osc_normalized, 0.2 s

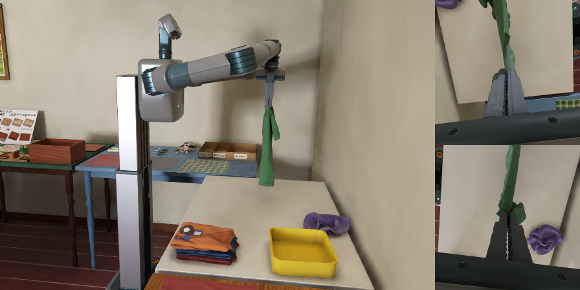R 566 -70 1282, 0 14 -99, 100 1 0, 4. L 565 108 1283, 0 -16 -99, -100 -1 0, 3. Base. Camera 529 -1790 1472, -11 97 -22, 99 12 2

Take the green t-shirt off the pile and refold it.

[-0.001, -0.004, -0.064, 0.095, -0.004, -0.001, 0.98, 0.003, 0.000, 0.006, 0.000, 0.000, 0.000, 0.93, 0.000, 0.000, 0.000]
